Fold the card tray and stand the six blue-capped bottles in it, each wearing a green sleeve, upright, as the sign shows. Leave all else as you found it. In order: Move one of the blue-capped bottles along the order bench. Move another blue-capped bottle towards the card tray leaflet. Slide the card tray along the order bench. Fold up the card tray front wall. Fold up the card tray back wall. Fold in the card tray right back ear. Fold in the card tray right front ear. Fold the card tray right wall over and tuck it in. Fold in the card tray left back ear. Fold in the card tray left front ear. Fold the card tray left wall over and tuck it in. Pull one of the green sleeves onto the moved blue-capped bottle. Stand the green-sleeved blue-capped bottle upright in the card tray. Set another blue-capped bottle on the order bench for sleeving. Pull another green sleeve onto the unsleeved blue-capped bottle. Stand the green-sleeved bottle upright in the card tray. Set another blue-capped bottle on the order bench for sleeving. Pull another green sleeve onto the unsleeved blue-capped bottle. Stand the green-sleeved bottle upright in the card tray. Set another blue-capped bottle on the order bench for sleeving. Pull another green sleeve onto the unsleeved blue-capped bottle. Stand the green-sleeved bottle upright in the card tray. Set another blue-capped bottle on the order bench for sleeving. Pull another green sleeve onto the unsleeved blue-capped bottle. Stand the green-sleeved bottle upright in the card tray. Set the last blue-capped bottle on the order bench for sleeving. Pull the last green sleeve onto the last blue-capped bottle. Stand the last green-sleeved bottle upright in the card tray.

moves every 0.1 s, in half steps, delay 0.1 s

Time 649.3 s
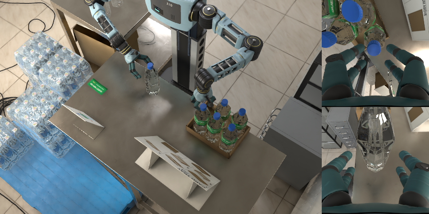C562 R448922534560562450436500423084t519451632i519551631m481551632r481449631e382879630 L525889459501600498407501462040t519528631i519472631m481472631r481528631e583848508

R398450578516492520500t500509500i500489500m500490500r500511500 L442446560506488504500t500496500i500504500m500504500r500496500
R414456568524482538500t500504500i500496500m500496500r500504500 L428466578510482506500t500490497i500514496m500515495r500485495
R436462554534472558500t500503500i500496500m500496500r500504500 L416478594514476510500t500501501i500497501m500497501r500503501
R452470540542464574500m500499500r500501500e482460422 L402486608516472512500r500504501e466492478
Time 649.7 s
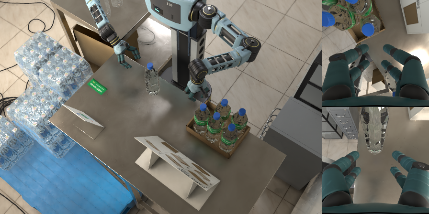C562 R433915545555572457439499421060t519462632i519539631m481540632r481461632e379869641 L517879467500600500409500458024t519521630i519481630m481481630r481519630e580846505

R458474532546462584500t500506499i500490499m500491499r500510499 L392494618518470512500
R460476530548460588500t500501500i500498500m500497500r500503500 L386496626518468514500
R460478528544454586500t500506499i500490499m500490499r500510499 L380500634518466514500
R464484524528430568500t500498500i500503500m500501500r500498500 L380500636518466514500
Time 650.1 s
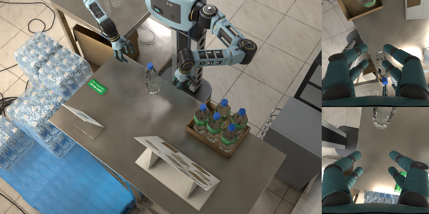C562 R426912552527595484457497410051t519466631i519533631m481535631r481466631e376864629 L500878484493600507417498444029t519523631i519478631m481478631r481522631e574846501

R468490520512402544500i500503500 L382502636520466514500
R472498516504380522500 L388504630520468514500e428494470
R474504514502368510500e496486506 L394508622518470514500
R476506512500364504500e496488514 L406510608516474512500
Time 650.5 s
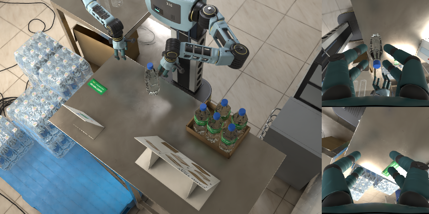C562 R419911555501600500510499400055t519464631i519535631m481535631r481465631e377860620 L479878506483598514430498429029t519523631i519477631m481477631r481523631e561845495

R476506510500362502500e496484516 L422512590514478512500
R478508510500360500500 L448512562
R472510506500362500500 L472506536
R450526484500368500500 L490502516504496504500
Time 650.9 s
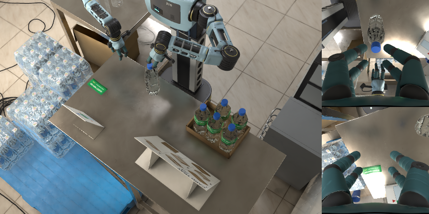C562 R416912556500600500567500426055t519464631i519536631m481536631r481464631e376858622 L468880518477596518438500422029t519523631i519477631m481477631r481523631e553844493

R420544460500374502500
R396560442500380502500
R382568432500382502500
R376572430498384502500
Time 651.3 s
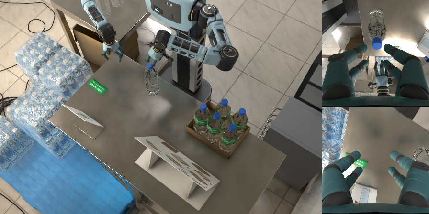C562 R406917552501600500599499486055t519464631i519536631m481536631r481464631e376859622 L467880520476595519439500421029t519523631i519477631m481477631r481523631e553844492

R376572428498384502500e512514450 L500500502
R378572430498384502500e516514440
R384568432496390502500e520516432
R414550450496418502500
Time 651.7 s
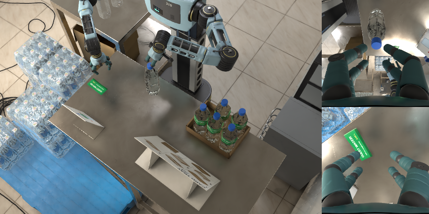C562 R385930539501600501585498553055t519464631i519536631m481536631r481464631e379862613 L466880520475595519439500421029t519523631i519477631m481477631r481523631e553844492

R450528472
hold
hold
R500498502498498502500
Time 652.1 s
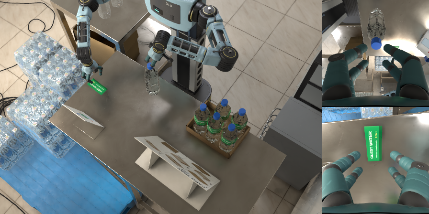C562 R376935534501600501567499574055t519464631i519536631m481536631r481464631e380864609 L466880520476595519439500421029t519523631i519477631m481477631r481523631e553844492

hold
hold
hold
hold
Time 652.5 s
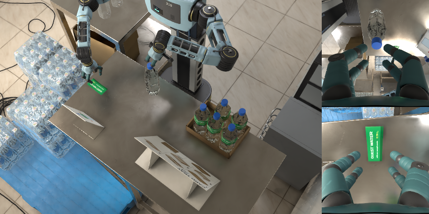C562 R376935534500600500567500575055t519464631i519536631m481536631r481464631e380863609 L466880520475595519439500421029t519523631i519477631m481477631r481523631e553844492

R502500500 L504500500
hold
L504500498
R502498500 L504500500
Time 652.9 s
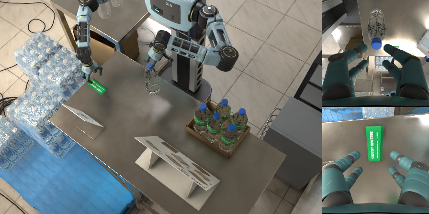C562 R376935534500600500567500575055t519464631i519536631m481536631r481464631e380864609 L467880520475595519439500421029t519523631i519477631m481477631r481523631e553844492

hold
L502500502
hold
hold
L532506470486506488500t500509500i500491500m500491500r500508500
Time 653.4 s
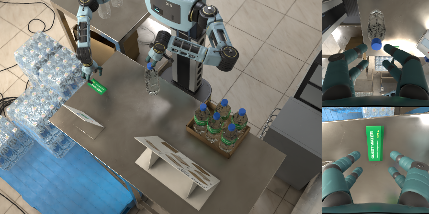C562 R376935534500600500567500574055t519464631i519536631m481536631r481464631e380864609 L467880519475595519439500421029t519523631i519477631m481477631r481523631e553845492

L562514438474512474500t500520500i500480500m500480500r500520500
L588520410462516464500t500529500i500470500m500470500r500530500
L600524400458518458500
L604524396456518458500
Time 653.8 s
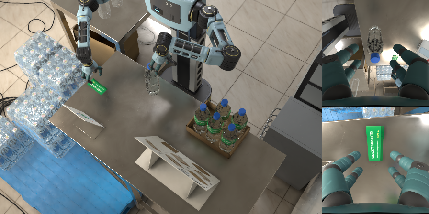C562 R376935534500600500567500574055t519464631i519536631m481536631r481464631e380864609 L476883510488599508434498425075t519547632i519456632m481456632r481544632e556844493

L604528398456518456500
L596546410452516456500
L588568422450514454500
L582586432448514454500
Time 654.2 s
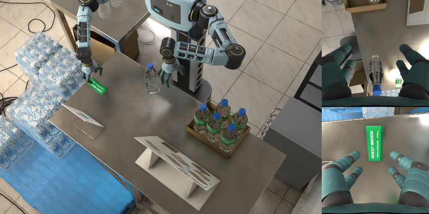C562 R376935534500600500567500574055t519464631i519536631m481536631r481464631e380864609 L493890493512598482427497432091t519554631i519446631m481446631r481554631e562845495

L578594436448514454500
L578598438446514454500
L578598440446514454500
L578600442446514456500
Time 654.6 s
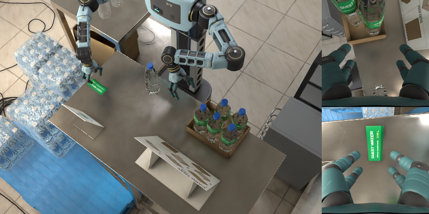C562 R376935534500600500567500574055t519464631i519536631m481536631r481464631e380864609 L504903483531586459422498437092t519554631i519446631m481446631r481554631e563849495

L574594444450514458500e490534498
L556570460462512470500
hold
hold
